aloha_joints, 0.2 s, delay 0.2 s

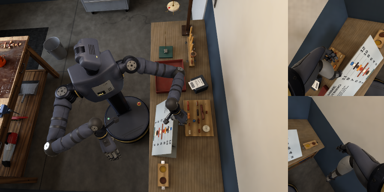R joints 93 31 -67 116 -115 105 -104, 497 -74 1263, 0 0 -100, 100 0 0, 96, tips 15 -12 123, 21 106 124, 4 106 125, -13 107 122, -28 104 102. L joints 47 56 -30 113 54 -111 70, 492 335 1130, -20 -20 -96, -77 -57 28, 42, tips 15 -19 124, 21 -75 126, 4 -78 125, -12 -76 122, -28 -78 109. Torso joints 823. Camera 783 125 2424, -39 7 -92, 43 90 -12
[0.814, 0.976, -0.517, 1.981, 0.950, -1.931, 1.226, 0.44, 0.015, -0.019, 0.124, 0.021, -0.075, 0.126, 0.004, -0.078, 0.125, -0.012, -0.076, 0.122, -0.028, -0.078, 0.109, 1.622, 0.534, -1.177, 2.019, -2.010, 1.833, -1.817, 1.00, 0.015, -0.012, 0.123, 0.021, 0.106, 0.124, 0.004, 0.106, 0.125, -0.013, 0.107, 0.122, -0.028, 0.104, 0.102, 0.823]

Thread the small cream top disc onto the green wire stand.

[0.863, 1.024, -0.677, 1.921, 1.036, -1.905, 1.473, 0.43, 0.015, -0.019, 0.124, 0.021, -0.075, 0.125, 0.004, -0.075, 0.125, -0.012, -0.077, 0.122, -0.027, -0.079, 0.109, 1.622, 0.533, -1.176, 2.020, -2.010, 1.834, -1.816, 1.00, 0.015, -0.012, 0.123, 0.021, 0.106, 0.124, 0.004, 0.106, 0.125, -0.013, 0.107, 0.122, -0.028, 0.104, 0.102, 0.823]
